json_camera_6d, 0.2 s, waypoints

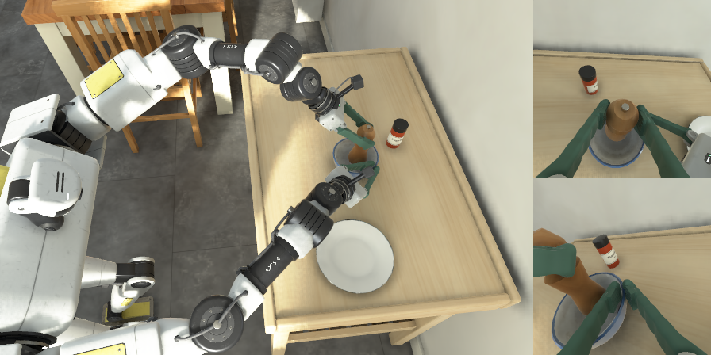R 291 -24 1062, 65 -34 68, 63 75 -23, 4. L 263 -112 1011, 74 41 53, -8 84 -53, 41. Camera 1796, -1 -54 -84
{"right": {"position": [0.291, -0.024, 1.062], "rotation": [0.429, -0.576, -0.696, 0.625, 0.746, -0.231], "gripper": 0.004}, "left": {"position": [0.263, -0.112, 1.011], "rotation": [0.666, -0.355, -0.656, -0.078, 0.842, -0.534], "gripper": 0.041}}

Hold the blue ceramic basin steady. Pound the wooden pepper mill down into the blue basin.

{"right": {"position": [0.291, -0.025, 1.063], "rotation": [0.429, -0.579, -0.694, 0.627, 0.743, -0.233], "gripper": 0.000}, "left": {"position": [0.263, -0.102, 1.028], "rotation": [0.663, -0.357, -0.658, -0.080, 0.840, -0.536], "gripper": 0.025}}
